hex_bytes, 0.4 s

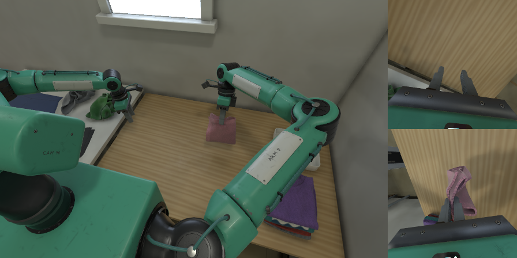R 86 657 584, -11 93 -35, 25 37 90, 7. L -338 698 669, 9 99 -4, 6 -5 -100, 38. Base. Camera 871, -4 77 64, 100 5 0

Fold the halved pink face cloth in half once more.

4C57E17C97E57EC806F62804801800800800800A6E800800800
